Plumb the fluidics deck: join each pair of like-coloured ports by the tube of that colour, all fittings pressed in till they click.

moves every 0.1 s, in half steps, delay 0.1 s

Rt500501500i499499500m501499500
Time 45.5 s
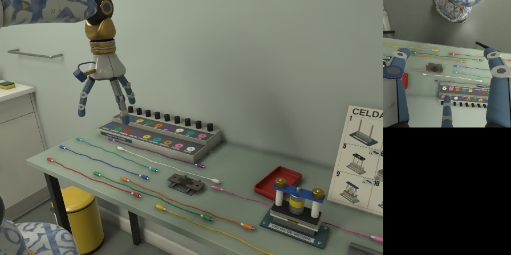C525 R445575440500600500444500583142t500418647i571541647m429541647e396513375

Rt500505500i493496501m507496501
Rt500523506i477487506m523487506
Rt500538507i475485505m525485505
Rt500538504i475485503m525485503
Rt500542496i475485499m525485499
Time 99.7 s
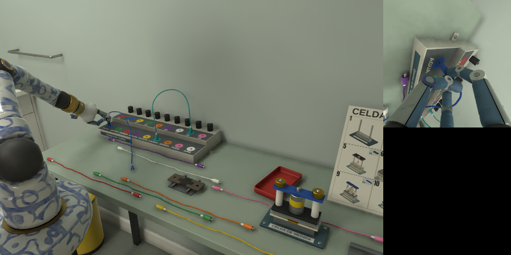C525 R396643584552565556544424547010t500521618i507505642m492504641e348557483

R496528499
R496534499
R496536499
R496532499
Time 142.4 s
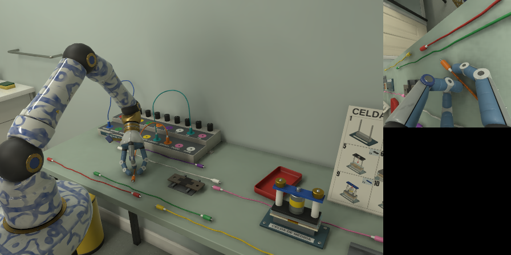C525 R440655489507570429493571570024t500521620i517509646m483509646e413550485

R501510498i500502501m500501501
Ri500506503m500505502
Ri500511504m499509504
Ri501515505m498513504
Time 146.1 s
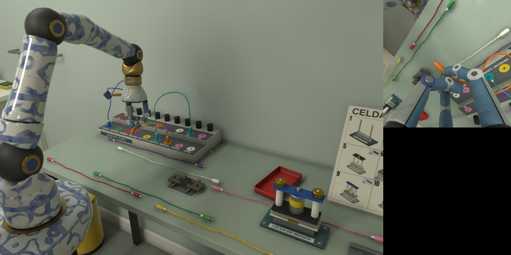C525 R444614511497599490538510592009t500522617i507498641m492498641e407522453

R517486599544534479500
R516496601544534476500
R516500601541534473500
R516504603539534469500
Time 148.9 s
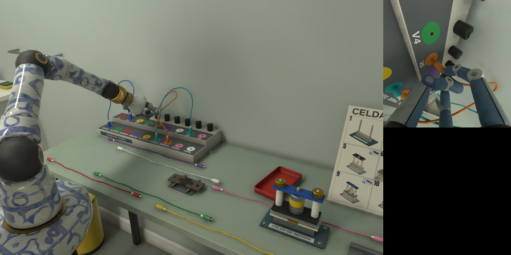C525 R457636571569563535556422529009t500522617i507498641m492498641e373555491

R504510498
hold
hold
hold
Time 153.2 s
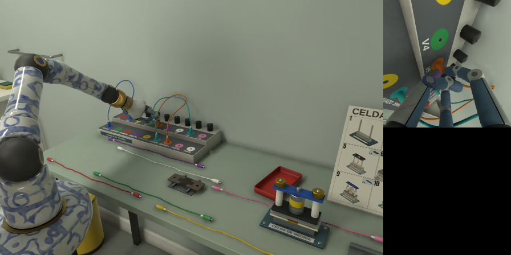C525 R456639571570563535556422529010t500522620i508500641m491501641e371557492

Ri513508502m487508501
Ri505505504m495505504
Ri500504505m500503505
Rm504501504
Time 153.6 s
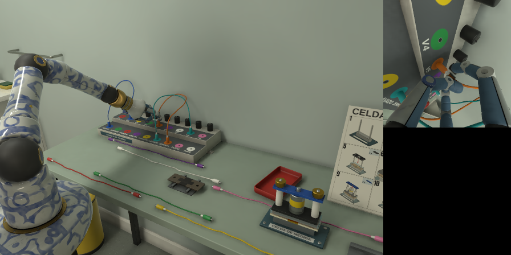C525 R456639571570563535556422529029t500522618i521509644m479509643e371557492

Rt500500501i497500502
Ri498500501m503500501
Rt500499502
Ri499500500
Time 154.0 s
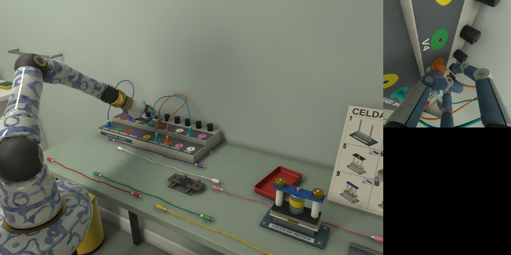C525 R456639571570563535556422529024t500521620i517510647m483510647e371557492

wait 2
R497494498
R492488494
R484474488
R480462480498498503500
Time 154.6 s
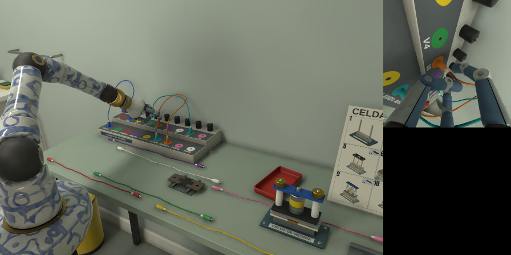C525 R454636570570563535556422529024t500521620i517510647m483510647e369554490

R487448467493492512500
R498442456487486523500
R514446443478478531500
R525454431473470535500
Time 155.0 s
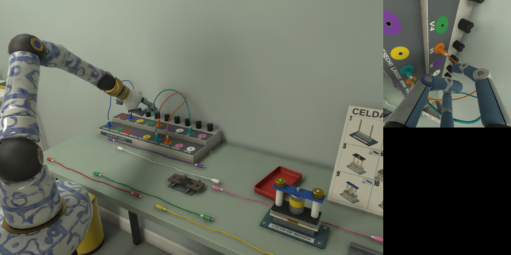C525 R452625561556575535563434542024t500521620i517510647m483510647e384536477

R534464420472464536500
R535476411470460535500
R537486405467458533500
R540494399468456528500
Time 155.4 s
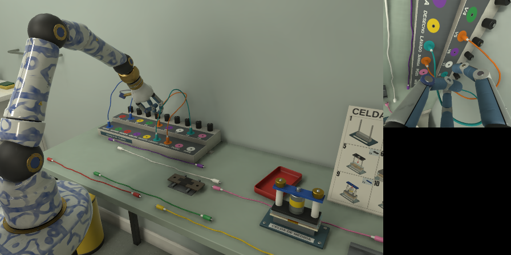C525 R458620542527592529559461571023t500521620i517510647m483510647e408526460

R540498392469454524500
R541498388470452520500
R543498384472452514500
R543500382474450511500
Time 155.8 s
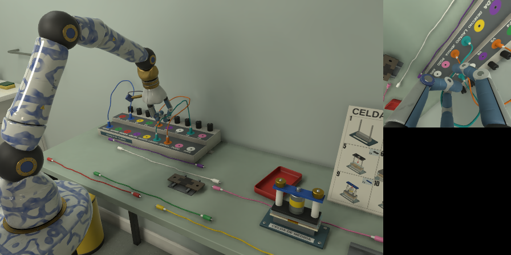C525 R466620518506599514534485593024t500521620i517510647m484510647e417525450

R543500382478450506500
R543500382479452504500
R541498380482452501500
R546496374481452498500
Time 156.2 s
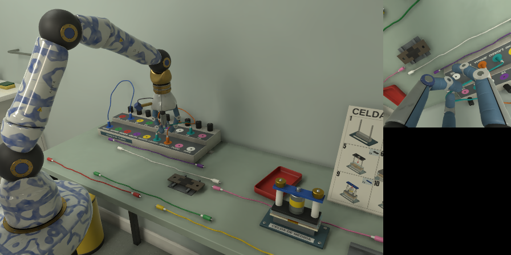C525 R473621495500600500496500600030t500521620i517510647m488526647e420523442

R550492367480456497500
R543492372481456495500
R538502388476454492500
R538506388473454486500
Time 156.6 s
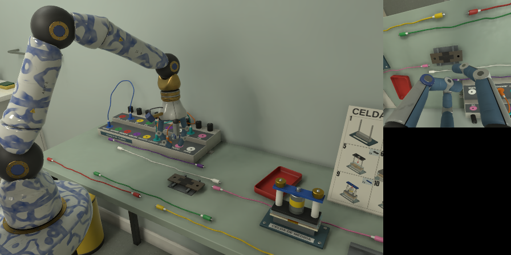C525 R483620467506599486462515591024t500521620i517510647m483510647e419521435

R536516391471454482500
R532530399469456478500
R527548415465460473500
R522564431466460469500
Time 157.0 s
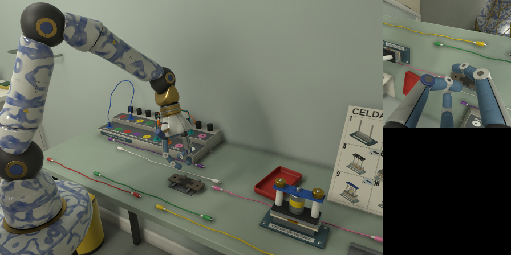C525 R490626444527591470439541568024t500521620i517510647m483510647e416519433

R517574452468462466500
R509576469473466466500
R505570481479474471500
R504560488487480477500
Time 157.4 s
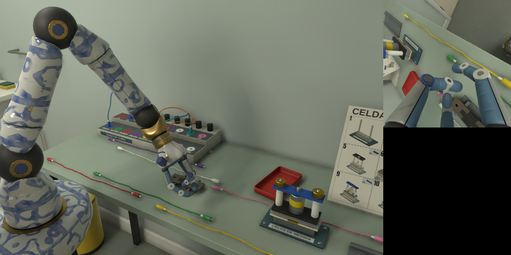C525 R493641436554575463437566542024t500521620i517510647m483510647e421524442

R503542492494488485500
R500524497
R498510499
hold
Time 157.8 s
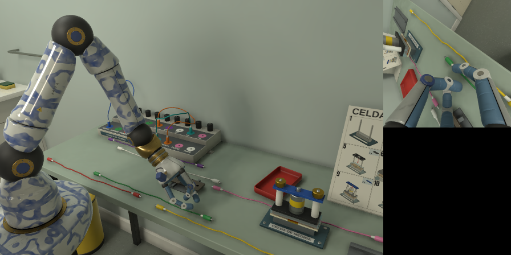C525 R494647434560571463440571537024t500521620i517510647m483510647e426528447

hold
hold
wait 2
R507506498
R513514493
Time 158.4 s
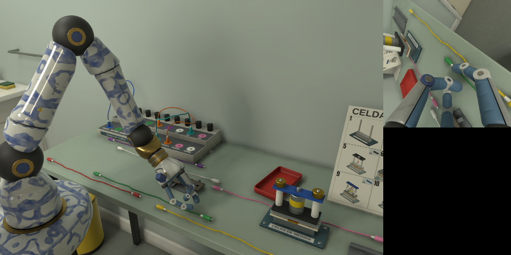C525 R494647434561571464440571537024t500521620i517510647m483510647e427528447

R516526489500502500500
R516534489
R513532493498502499500
R508524496
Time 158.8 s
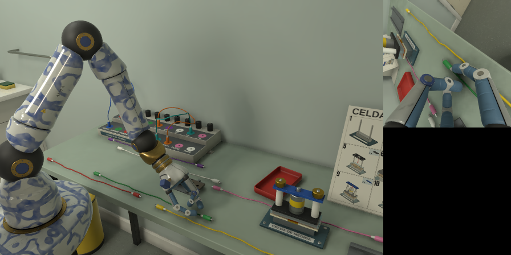C525 R497653432560571463440571537024t500521620i517510647m483510647e433533450

R503514500
R500508500
hold
R501504498i500503501m500503501
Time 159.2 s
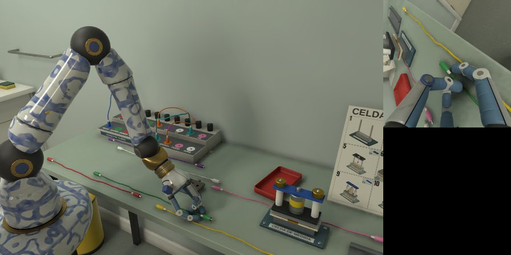C525 R498656432560570462441571537022t500521620i517508646m483508646e434535451

Ri500506502m500505501
Ri500508503m500506502
Ri500510503m500508502
Ri501511503m500509502
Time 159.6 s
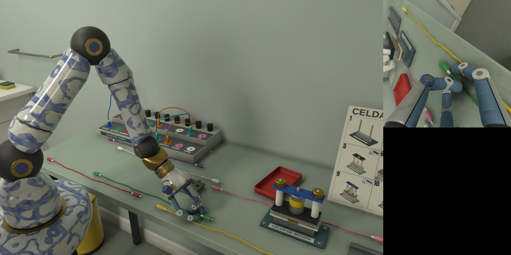C525 R498656432560570462441571537022t500521620i516508647m483508647e434535450

R500508500
hold
hold
Ri502502500m500501500
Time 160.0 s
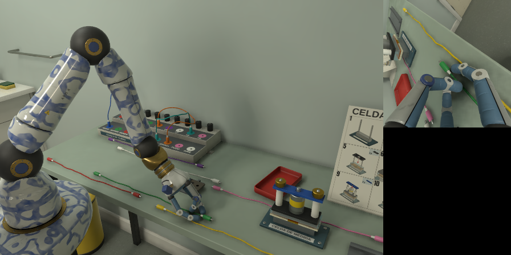C525 R498656432560570462441572537022t500521620i515508647m483509647e434535451

Ri503503499m500502499
Ri493498500m509497500
Ri478490487m522490487
Ri478490486m522490486
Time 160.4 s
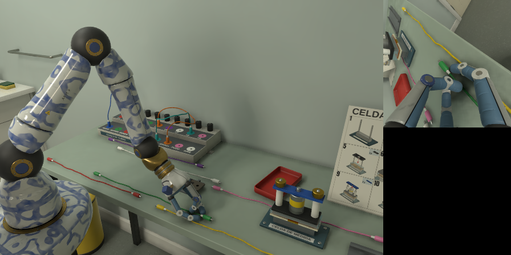C525 R498657432560570462440571537010t500521620i509504644m492504644e435535451

Rm516492488
Ri487498492m514497492
Rm513499493
Rt500502497
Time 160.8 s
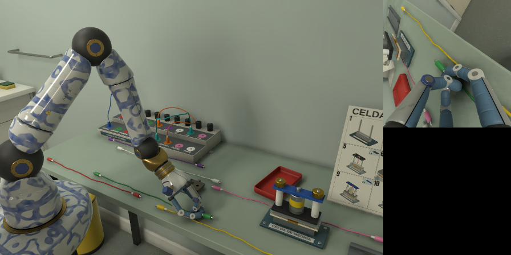C525 R498657432560570462440571537007t500520621i508499641m493500641e435535451

hold
Rt500501497i488500493
hold
hold
